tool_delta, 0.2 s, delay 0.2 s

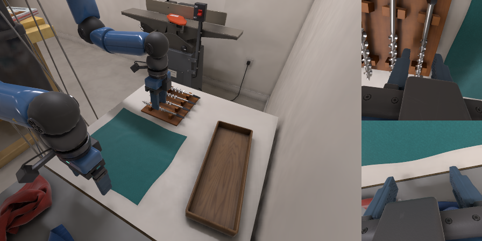R -209 444 243, 0 100 0, 86 0 -50, 88. L -64 448 572, 0 100 0, -49 0 -87, 38. Base. Camera 1323, 3 69 73, 100 -4 0

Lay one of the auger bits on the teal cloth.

R500500500500500500500 L500500520500500500500 B500500500
